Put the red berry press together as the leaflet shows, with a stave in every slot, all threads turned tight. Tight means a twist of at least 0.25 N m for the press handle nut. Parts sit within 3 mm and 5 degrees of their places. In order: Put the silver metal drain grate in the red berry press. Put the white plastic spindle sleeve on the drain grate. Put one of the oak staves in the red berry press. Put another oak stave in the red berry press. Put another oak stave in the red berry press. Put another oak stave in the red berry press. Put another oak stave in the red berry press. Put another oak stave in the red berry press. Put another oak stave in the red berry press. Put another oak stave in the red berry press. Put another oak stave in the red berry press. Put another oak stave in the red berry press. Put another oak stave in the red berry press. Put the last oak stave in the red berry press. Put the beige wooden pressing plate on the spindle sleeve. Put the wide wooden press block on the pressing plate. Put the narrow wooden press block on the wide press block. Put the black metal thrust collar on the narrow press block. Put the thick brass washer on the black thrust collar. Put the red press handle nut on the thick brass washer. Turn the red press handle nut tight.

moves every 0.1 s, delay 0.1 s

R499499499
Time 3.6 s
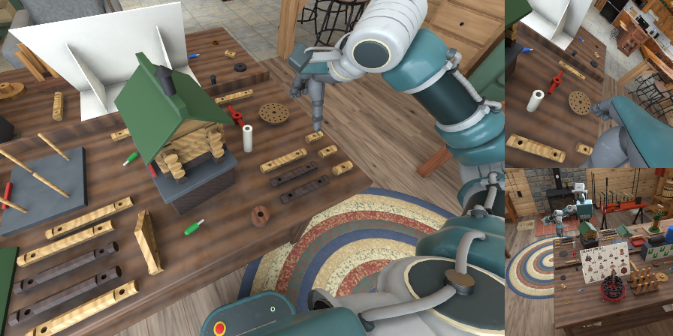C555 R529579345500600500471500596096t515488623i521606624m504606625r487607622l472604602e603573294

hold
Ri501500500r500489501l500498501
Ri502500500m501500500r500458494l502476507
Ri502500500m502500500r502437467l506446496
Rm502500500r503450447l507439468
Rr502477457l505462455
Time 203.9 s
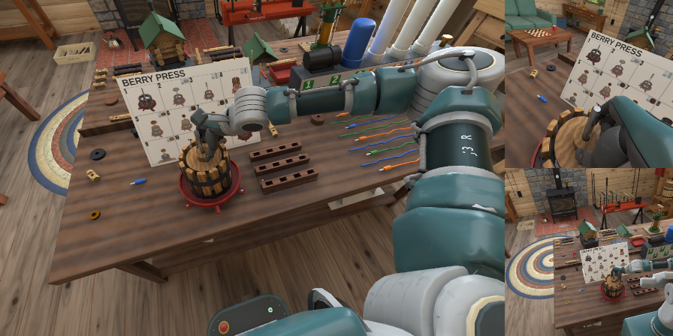C555 R465615341467592478445500583020t515523625i516570625m507545563r490543556l478542551e576550319

R500505499i500501500
R500501499t500498500i500501500
Rt500498500i500502500
Rt500495500i500505500m500499502r500499501l500499501
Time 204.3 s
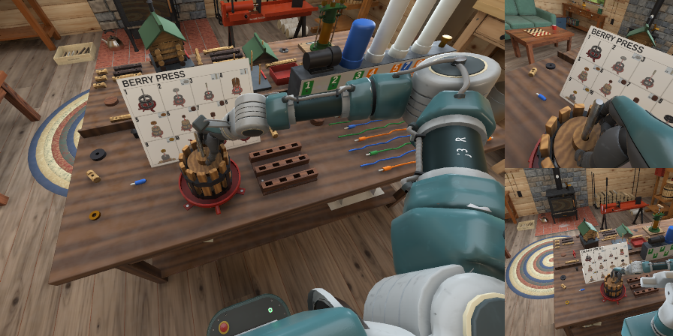C555 R465617342466592478445500584023t515521625i515572626m507545563r490543556l478542551e575552319

Rt500496500m500499506r501497503l500500503
Rt500498500r500498506l501498505
R499495499m500500506l500499503
R500487499m500500506r500500503l501498505
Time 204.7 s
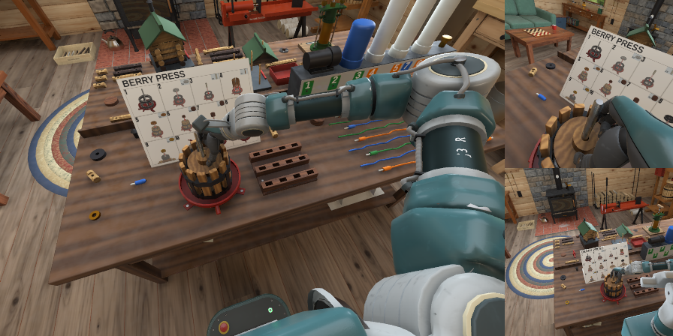C555 R465617342467592478445500584028t515517625i515577626m507544568r490540560l478540555e575552319

R505481503r500500502
R513481509m500500503r500500502
R518484513r500500502l500500502
R517490512500500501500r500500502
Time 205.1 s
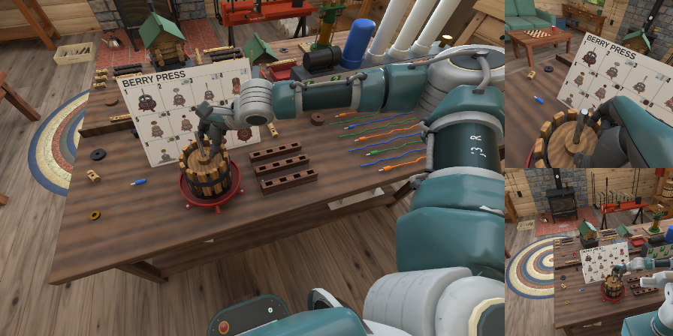C555 R469610344467592479445500584028t515517625i515577626m507544574r490540563l479539559e578549318

R511494508r500500502e510495494
R505498503
hold
hold
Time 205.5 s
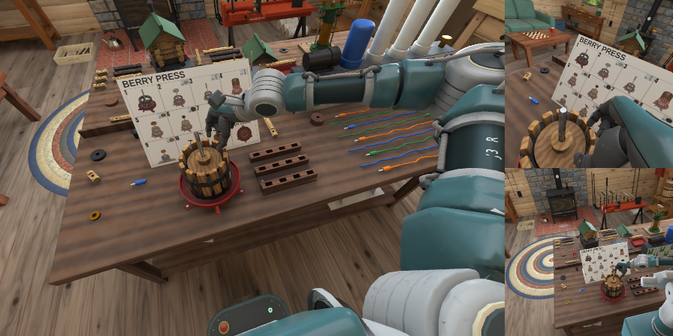C555 R473608348466591478445499584028t515517625i515577626m507544574r490540566l478539560e582547315

hold
Ri500501500m500500501
Rt500494501i501508501m499500510
Rt500484501i504517501m498511531
Rt500476499i507524499m499540546
Rt500477497m500553539
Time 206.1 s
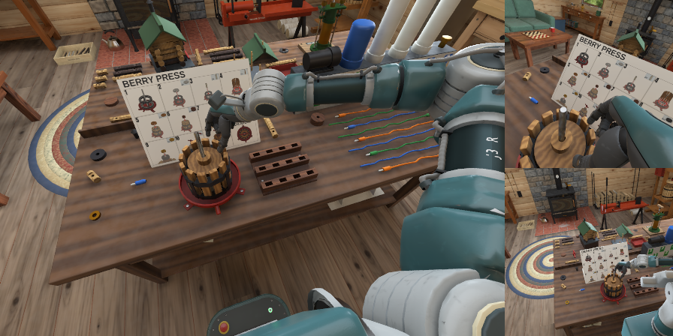C555 R473608348466591478445499584039t515511626i517585627m506544587r490540566l478539560e582547315

Ri505512498m502545518
Rm502528503
Rm501513500
Rm500507500
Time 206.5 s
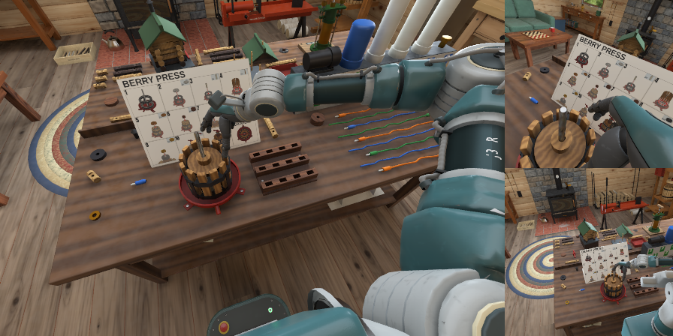C555 R473608348466591478445499584096t515488623i524605624m506600625r490540566l478539560e582547315

hold
hold
R500499500t500502501i500497501m500499500
R508497505500503499500t500511502i500491501m500494500
R519497513500507499500t500510502i500486501m500488500
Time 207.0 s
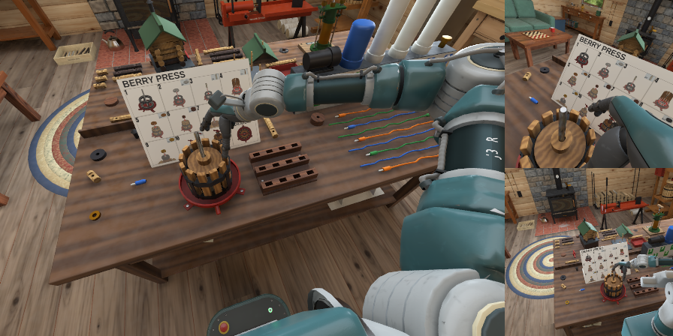C555 R473608348466591478445499584096t515488623i524605624m506606625r490540566l478539560e582547315

R531503521500510500500m500488500
R538511527500511500500t500503500i500496500m500495500
R542515530500511499500t500502500i500499500m500496500e519505486
R542516531501511499500t500503500e515503488
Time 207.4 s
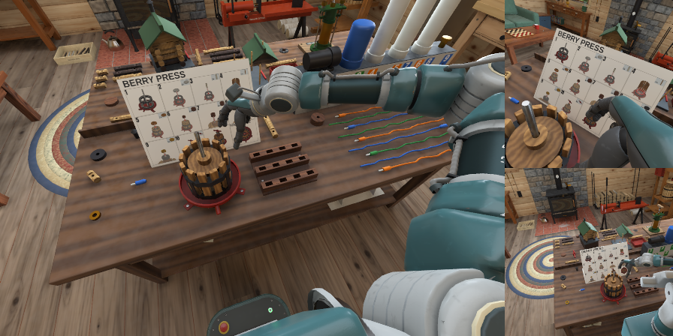C555 R485610357464592483456500590080t515498625i524592626m506594625r490540566l478539560e589549311

R541515531501512499500t500503500
R541515531500512499500t500501500i500499500
R542516531500512499500t500507500i500495500m500496499r500500499l501500498
R542516530500511499500t500499500i499500500m500499500r500500501l501500500
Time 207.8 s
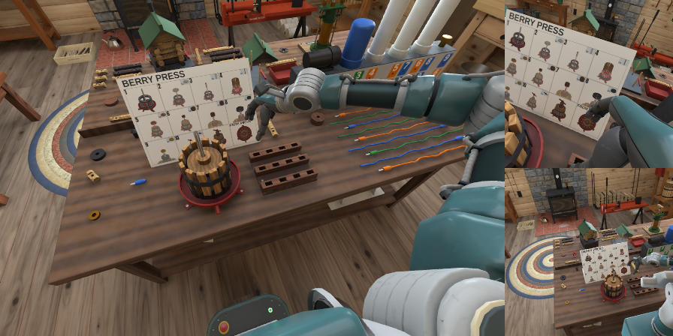C555 R503616370462592489472500596075t515501625i524591626m506592625r490540566l478539560e594550306

R541515530500511499500t500506500i500498500m500497500r500500499l500500499
R541515530500512499500t500498500i500503500m500502501r500500501l500500501e502504498
R541515531501512499500m500502500e500503500
R542515531501512499500m500502500e498504502
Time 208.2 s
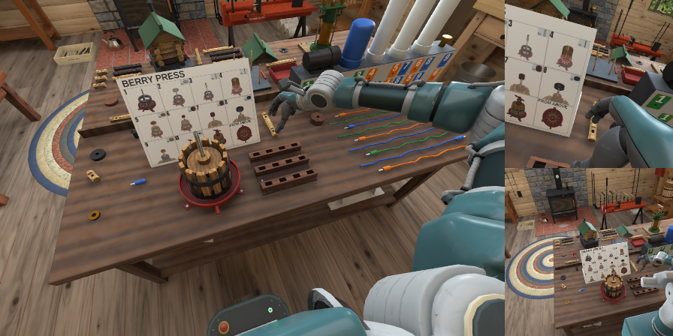C555 R520623384462592495488501599069t515505625i524589626m506589625r490540565l479539559e596553304

R542515530500512499500e496505504
R541514530500512499500
R541515530501511499500
R541515531501511499500
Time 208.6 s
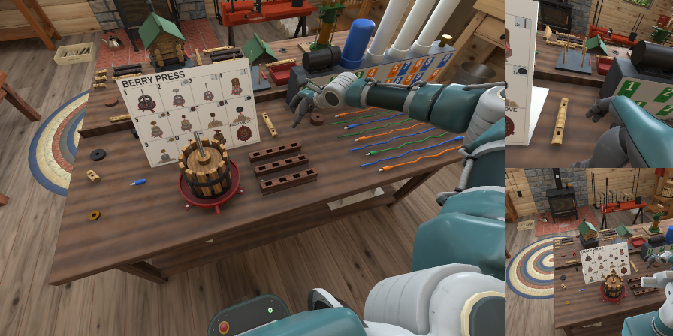C555 R538630398463593501505501600074t515503625i524591626m506591625r490540566l479539560e595555305

R541515531500512499500
R541514530500512499500
R541514530501512499500
R539515529501511499500
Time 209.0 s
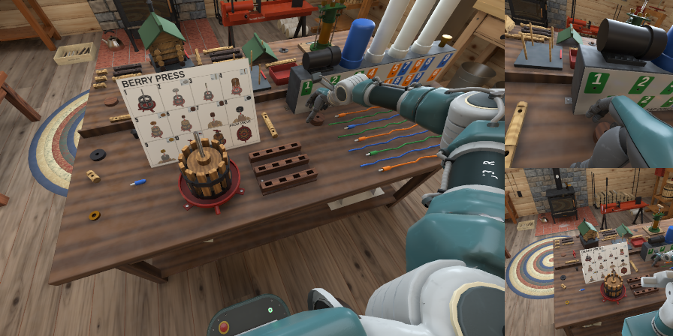C555 R556637411464593507521501598074t515502625i524591626m506591625r490540566l479539560e590561309

R528516521501509499500
R516516511500506499500
R507509504500503499500
R501503499
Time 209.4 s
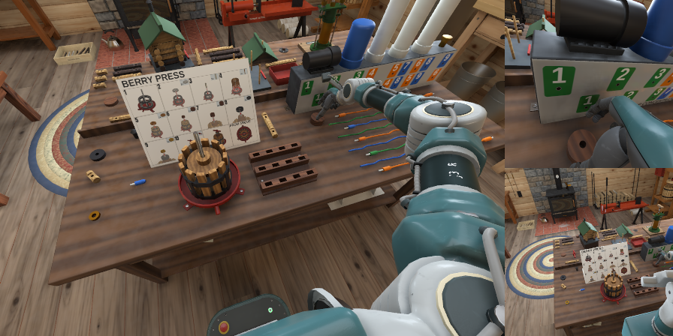C555 R569644421466593511533501594074t515502625i524591626m506591625r490540566l479539560e581569314

hold
hold
R499498498
hold
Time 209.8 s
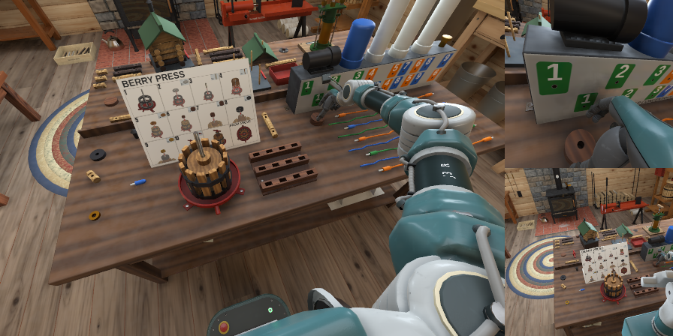C555 R570645422466593512534501594074t515502625i524591626m506591625r490540566l479539560e580571314

R497502497
R496508495
R496512495
R497513496
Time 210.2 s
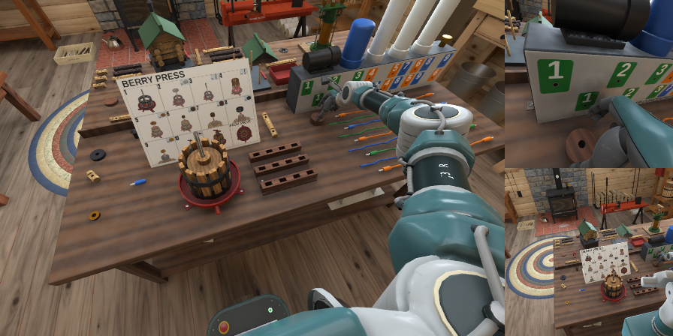C555 R569647421466593512534501594074t515502625i524591626m506591625r490540566l479539560e580572314

R497512497t500502500i500496500m500495500
R498511497
R499507498i500496500m500495500
Rt500502500i500496500m500495500
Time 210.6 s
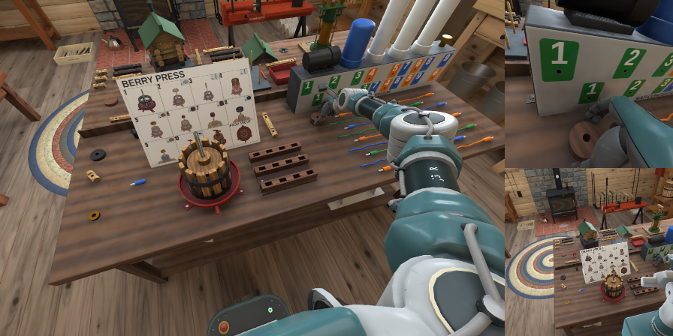C555 R569653421466593512534501594070t515504625i524588626m506588625r490540566l479539560e577576315

Ri500496500m500495500
Rt500502500i500496500m500495500
Rt500502500i500495500m500495500
Rm500495500
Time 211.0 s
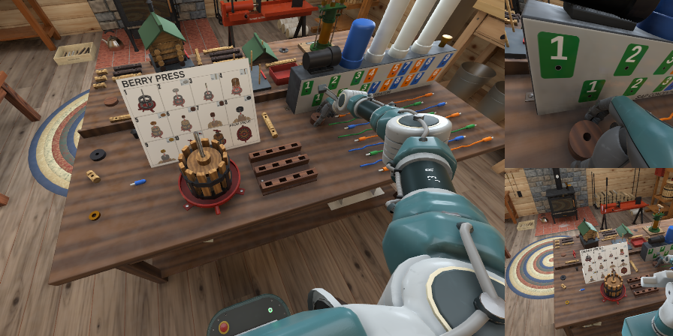C555 R569654421466593512534501594063t515505625i524584626m506582625r490540566l479539560e576577315

Rt500503500i500495500m500495500
Ri500495500m500495500
Rt500503500i500495500m500495500
Rt500503500i500495500m500495500
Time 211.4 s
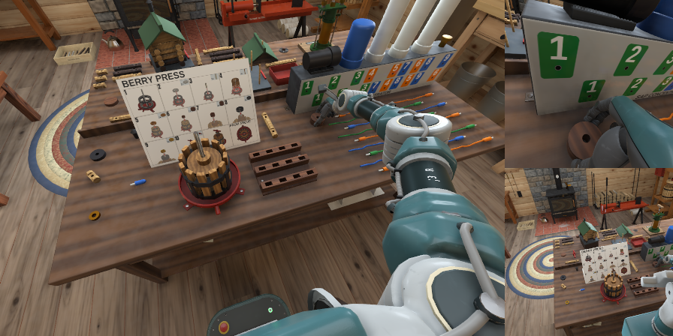C555 R569654421466593512534501594054t515508625i524578626m506576626r490540566l479539560e576577315

Rt500498500i500494500m500500499
Rt500502499i500498499m500498499
R498498496t501513499i499496499m500494498r500501498l500500498
R498497495t501523497i499493498m500490497r500500497l501500497
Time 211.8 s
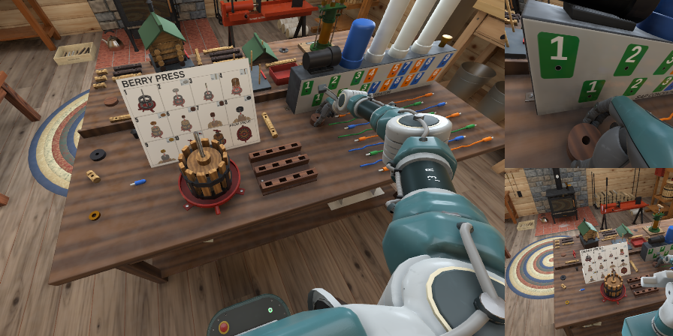C555 R569654421466593512534501594051t515507624i524574625m506574625r490540566l479539560e576577315

Rt501524497i499490498m500489497r500500497
Rt501525497i499487498m500486497r500500497l501501497
Rm500485496r500500497
Rr500500497l500500498
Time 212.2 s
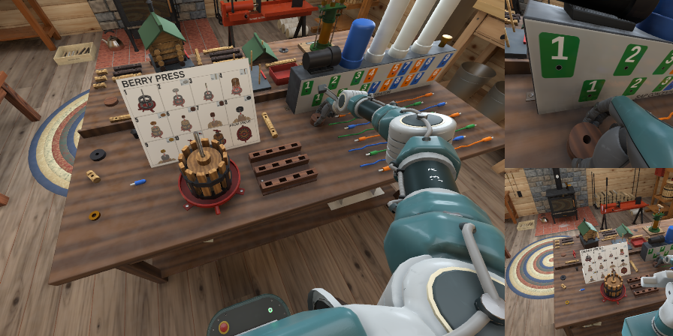C555 R569654421466593512534501594048t515510624i524573625m506573625r490540562l479540556e577576315

Rr500500497l500500498
hold
R499497497t502526496i499489498m499487496r500501497l500501498
R499496497e497496503
R499495497e498496502
